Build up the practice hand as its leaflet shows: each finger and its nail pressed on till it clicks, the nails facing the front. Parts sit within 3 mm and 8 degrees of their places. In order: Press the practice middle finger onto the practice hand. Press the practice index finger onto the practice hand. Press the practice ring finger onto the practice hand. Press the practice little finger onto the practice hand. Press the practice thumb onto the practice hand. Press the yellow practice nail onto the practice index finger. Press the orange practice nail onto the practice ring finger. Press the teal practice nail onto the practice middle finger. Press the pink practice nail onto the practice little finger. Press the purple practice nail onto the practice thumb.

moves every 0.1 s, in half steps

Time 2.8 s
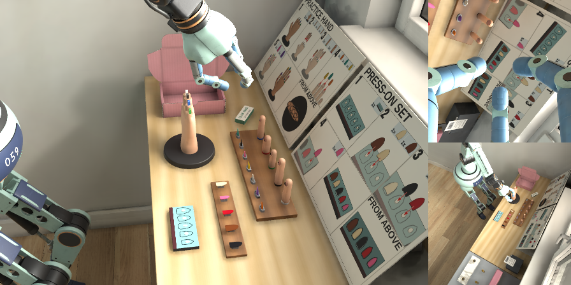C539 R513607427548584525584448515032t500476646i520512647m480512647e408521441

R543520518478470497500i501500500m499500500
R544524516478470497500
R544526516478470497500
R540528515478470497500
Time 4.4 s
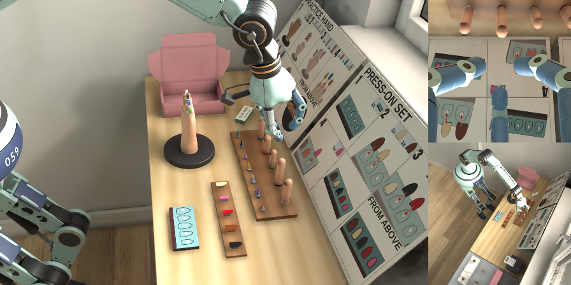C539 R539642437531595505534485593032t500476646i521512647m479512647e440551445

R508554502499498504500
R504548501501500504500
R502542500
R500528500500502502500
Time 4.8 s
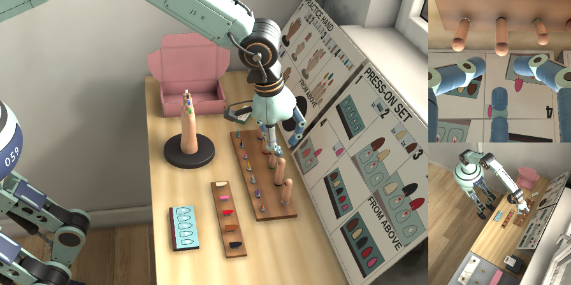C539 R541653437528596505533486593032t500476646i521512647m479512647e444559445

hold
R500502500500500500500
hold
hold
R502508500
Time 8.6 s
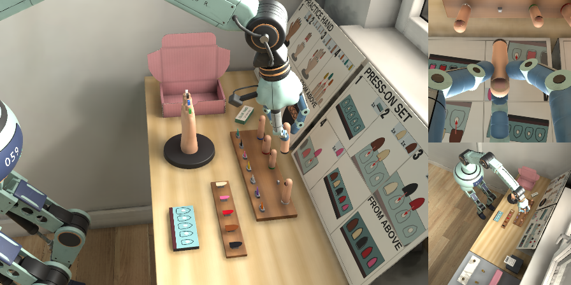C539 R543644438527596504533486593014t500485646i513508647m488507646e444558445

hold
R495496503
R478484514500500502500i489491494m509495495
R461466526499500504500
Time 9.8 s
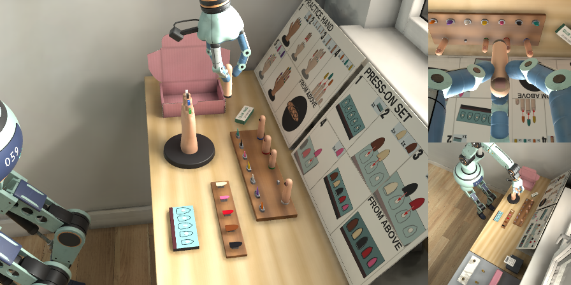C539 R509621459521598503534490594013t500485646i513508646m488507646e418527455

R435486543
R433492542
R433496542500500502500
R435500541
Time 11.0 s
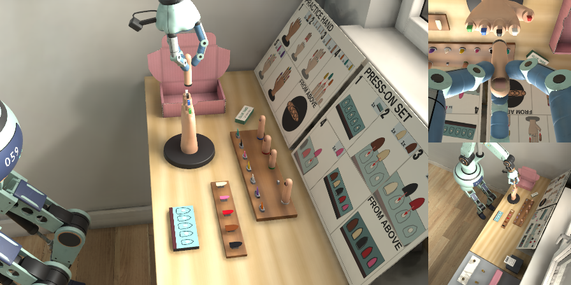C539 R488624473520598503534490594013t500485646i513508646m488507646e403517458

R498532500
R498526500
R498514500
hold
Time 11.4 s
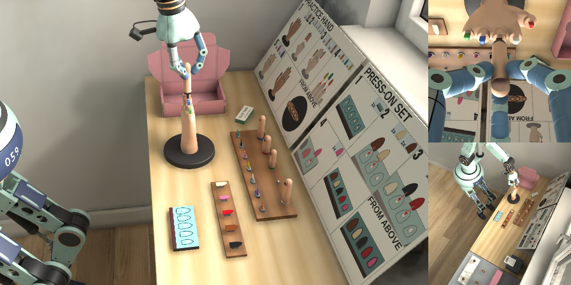C539 R488629473519598503534491594013t500485646i514507646m489507646e405519458

hold
R500502500
R502506500
R502508500
R500510500
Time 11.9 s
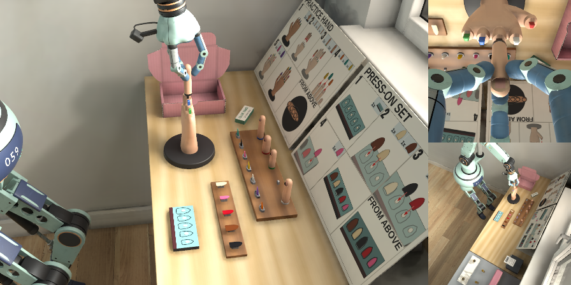C539 R488630473520598503534490594013t500485646i514507646m489507646e406519458

R500514498
R500514498t501513494m512492494
R502514498
R500510500
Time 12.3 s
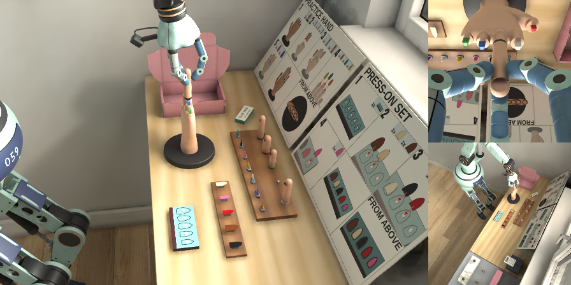C539 R488633473519598503534491594013t500485646i514507646m489507646e408520459

hold
hold
R502502500
R502498500
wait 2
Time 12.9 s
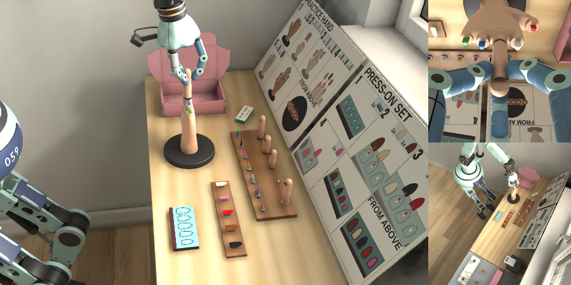C539 R488632473519598503534491594013t500485646i514507646m489506646e407520459

R500490500
R500480500
R500472500t501514492m511493493
R500470500
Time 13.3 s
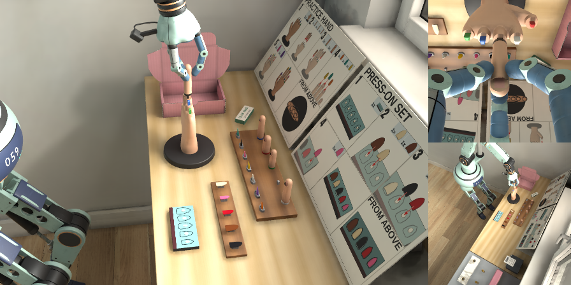C539 R488629473520598503534490594013t500485646i514507646m489506646e406519458

R500466500
R500464500t501513493
R500478500
hold
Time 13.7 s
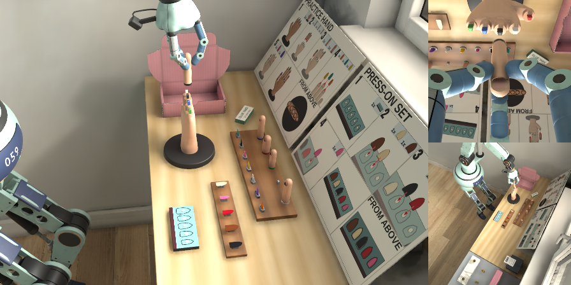C539 R488622473520598503534490594013t500485646i514507646m489506646e402517458

hold
hold
R500514500
R500530500
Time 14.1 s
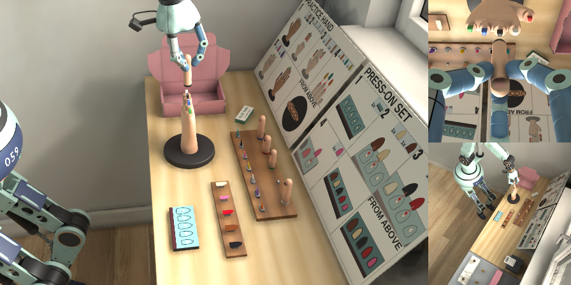C539 R488624473520598503534490594013t500485646i514507646m489506646e403517458

R500532500t501513493i484488489m510494494
R500526500
R498514500
hold
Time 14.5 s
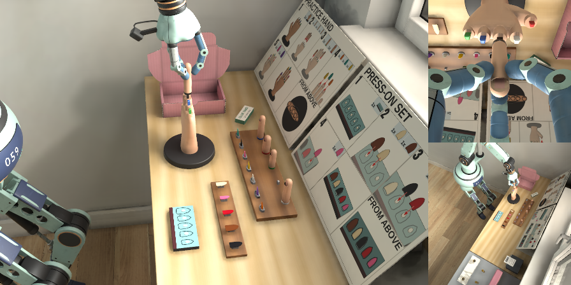C539 R488629473519598503534491594013t500485646i514507646m488507646e406519458

hold
hold
R502502502
R502504502
R500508502t501514494i484489490
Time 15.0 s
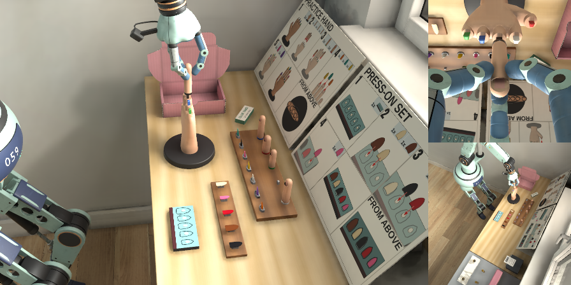C539 R488630473520598503534490594013t500485646i514507646m488507646e406519458

R500510500t501514494
R500512498t501513494
R500516498t501513493
R500516500t501513493
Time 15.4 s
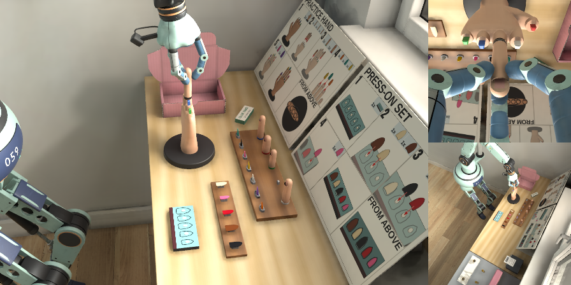C539 R488632473519598503534491594013t500485646i513507646m488507646e407520459

R500512500t501513493m510493495
R500510500t501513493i485488490
hold
R502502500
R502498500
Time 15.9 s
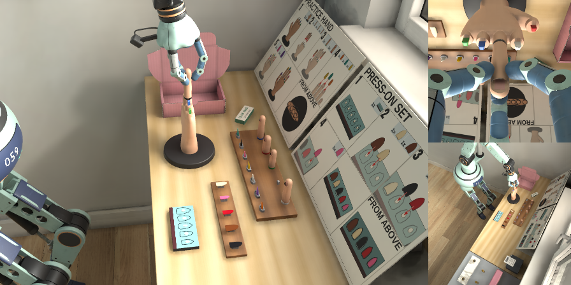C539 R488633473520598503534490594013t500485646i513507646m488506646e408520459

R502496500
hold
Rt501514493m510494495
R500498500t501514493
Rt501514493
R500500500t501514493
Rt501510495i488491493m507496496
Rt500504499i496497498m503499499
Rt500499500i501500500m499500500
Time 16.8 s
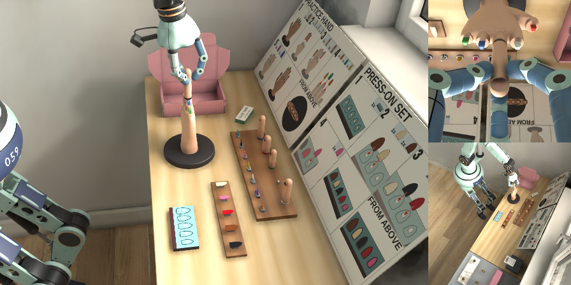C539 R488632473520598503534490594014t500485646i514507646m488507646e407520459

Rt500497500i503501500m497501500
R502502500t500495500i504502500m495502500
Rt500492500i507504500m491505500
Ri505504500m493505500
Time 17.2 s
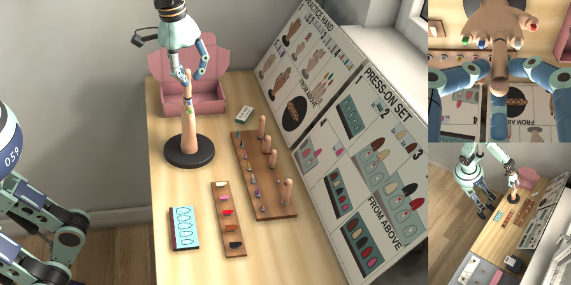C539 R488633473520598503534491594024t500479647i518509646m484509646e408520459

Rt500497500
R500496500
R500474500
R502452498
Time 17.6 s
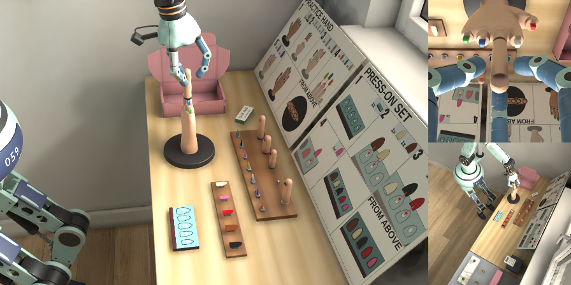C539 R488630473520598503534490594033t500476647i521512647m479512646e406519458

R510442490
R524444477
R548466458
R569492440
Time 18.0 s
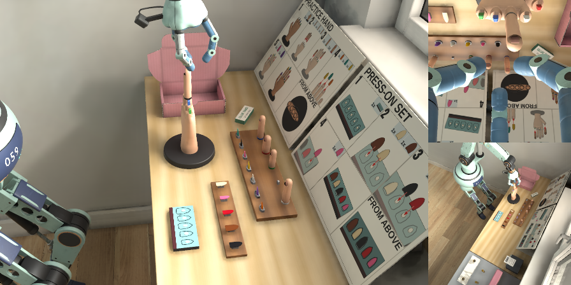C539 R494619467520598503534490594033t500476647i521512647m479512646e405519457

R579508432
R577514431
R575524433502508498500
R569536438503516497500
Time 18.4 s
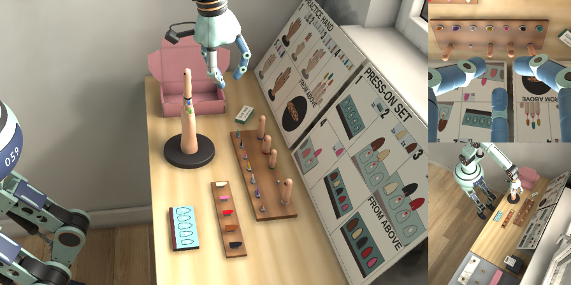C539 R509621454519598503534490593033t500476647i521512647m479512646e419527452

R565548439505524495500
R563556440507530495500
R561562440507532495500
R558564441507530495500
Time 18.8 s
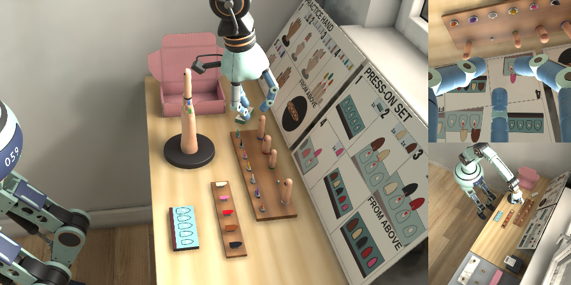C539 R523632441521598504551485585033t500476647i521512647m479512646e432540447

R558566443508530494500
R558566443508530494500
R550560452507530495500
R541554462505528495500
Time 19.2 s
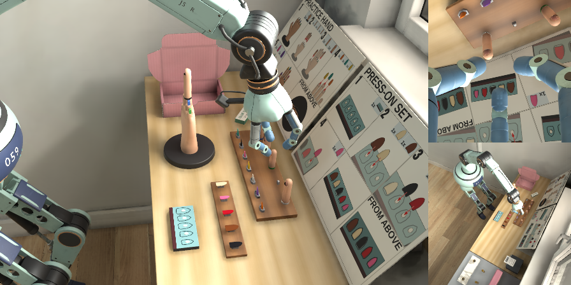C539 R537647427525597505570478568033t500476647i521512647m479512646e442555440

R534552475503518497500
R526550485
R520550492
R517544498
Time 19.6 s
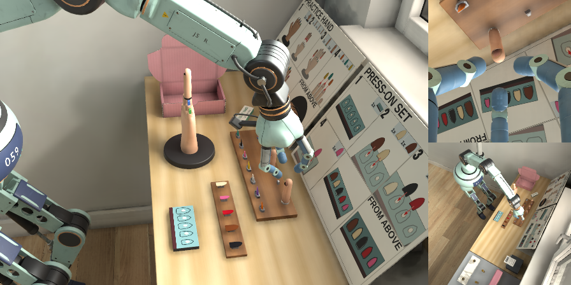C539 R543658423526596504575477562033t500476647i521512647m479512646e447567438

R510528502
hold
hold
hold
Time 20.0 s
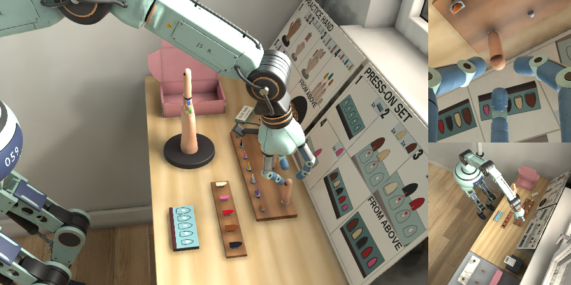C539 R544662423527596504575476562033t500476647i521512647m479512646e448570438

R504512499
R508524500
R506530499
R502530500
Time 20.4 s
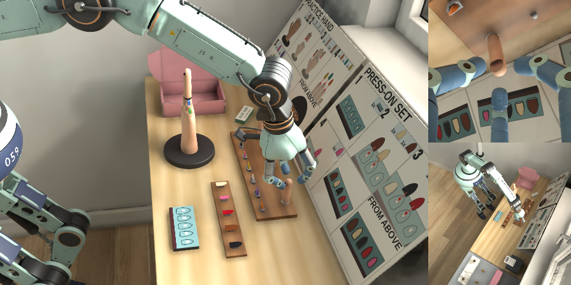C539 R545666423527596504575477562033t500476647i521512647m479512646e449574437

R500530500
R500528500
R500518500
hold
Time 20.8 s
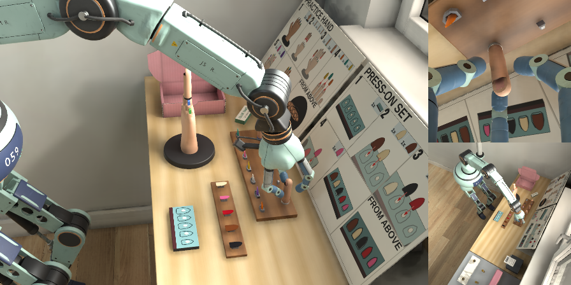C539 R545672423527596504575477562033t500476647i521512647m479512646e450577437

hold
Rt500505500i496498500m504498500
hold
Rt500505500i496498500
Rt500505500i496497500m504498500
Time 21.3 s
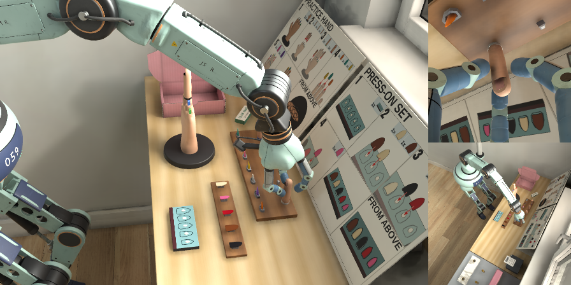C539 R545671423527596504575476562025t500481647i518510647m482510646e450577437

Rt500505500i496497500m504498500
Rt500505500i496497500m504498500
Rt500505500i495498500m504498500
Rt500501500i498499500m504497500
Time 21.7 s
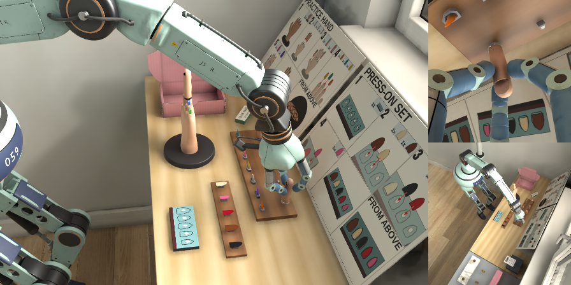C539 R545671423527596504575476562016t500486647i515508647m485509647e450577437

Rt500503498i495497497m504497498
Rt500508496i489494494m510494494
Rt500513493i484491490m515492490
Ri484491490m515492490
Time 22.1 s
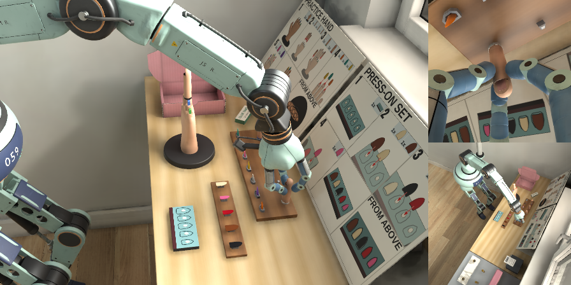C539 R545672423527596504575476562013t500487646i513507646m487507646e450577437

R500498500m515492491
R500488500m514493492
R500474500
R500460500
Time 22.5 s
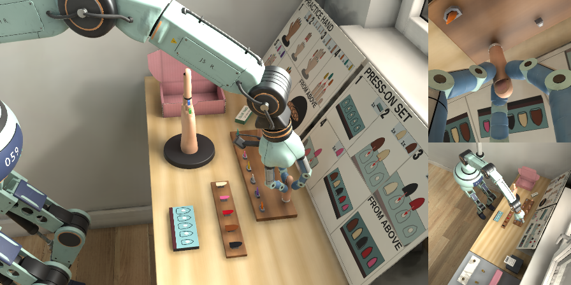C539 R545669423527596504575476562012t500487646i513507646m487507645e450576437

R500448500
R502432498
R502422500
R500424500
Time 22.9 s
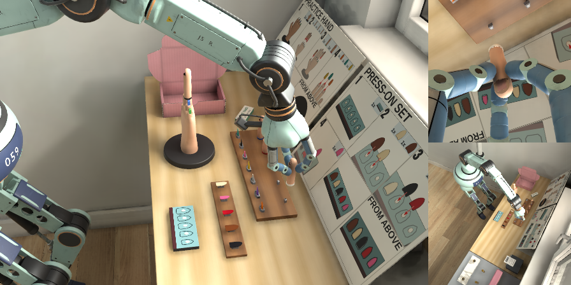C539 R545655423527596504575476562012t500487646i513507646m487507645e448568438

R500440500
R500464500
hold
hold
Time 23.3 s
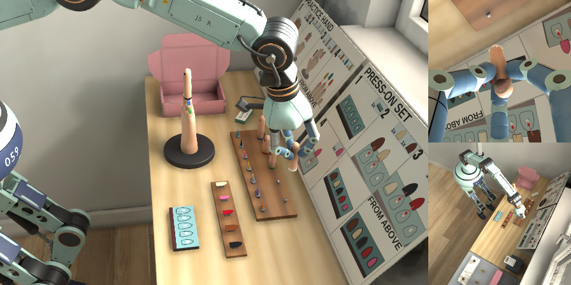C539 R545646423527596504575476562012t500487646i513507646m487507645e446565438

hold
R485482513500498500500
R469462530m515494492
R453444543502496502500
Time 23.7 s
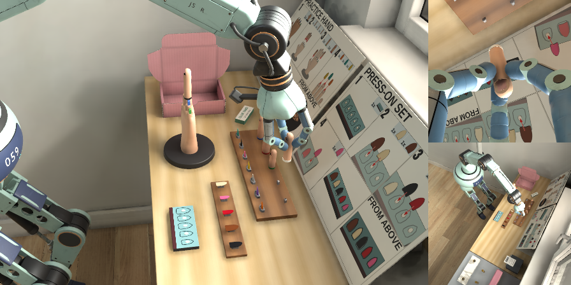C539 R541641427527596505574476563012t500487646i513507646m487507645e443558440

R443436551
R441432554502496502500
R440430556501494504500
R441430554501494504500
